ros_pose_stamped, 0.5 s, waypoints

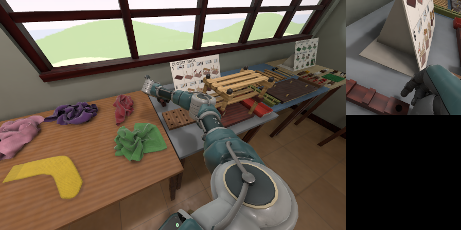R 668 -470 50, 35 -11 -93, -31 -95 -1, 23, tips 15 20 124, 15 73 125, 6 43 74, -10 40 66, -21 39 60. Base. Camera 115 -60 571, 53 -48 -70, -67 -74 0
pose: {position: {x: 0.6683, y: -0.4702, z: 0.0497}, orientation: {x: 0.969, y: -0.157, z: 0.187, w: 0.027}}
gripper: {position: 0.0228}
thumb: {thumb_x: 0.0150, thumb_y: 0.0204, thumb_z: 0.1236}
index: {index_x: 0.0151, index_y: 0.0730, index_z: 0.1250}
middle: {middle_x: 0.0063, middle_y: 0.0434, middle_z: 0.0738}
ring: {ring_x: -0.0098, ring_y: 0.0403, ring_z: 0.0656}
little: {little_x: -0.0215, little_y: 0.0391, little_z: 0.0595}
base: {forward: 0.0000, left: 0.0000, turn_left: 0.000}

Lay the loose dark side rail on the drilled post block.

pose: {position: {x: 0.6671, y: -0.4701, z: 0.0194}, orientation: {x: 0.970, y: -0.156, z: 0.184, w: 0.030}}
gripper: {position: 0.0260}
thumb: {thumb_x: 0.0150, thumb_y: 0.0181, thumb_z: 0.1240}
index: {index_x: 0.0151, index_y: 0.0747, index_z: 0.1254}
middle: {middle_x: 0.0062, middle_y: 0.0432, middle_z: 0.0741}
ring: {ring_x: -0.0099, ring_y: 0.0403, ring_z: 0.0667}
little: {little_x: -0.0213, little_y: 0.0390, little_z: 0.0598}
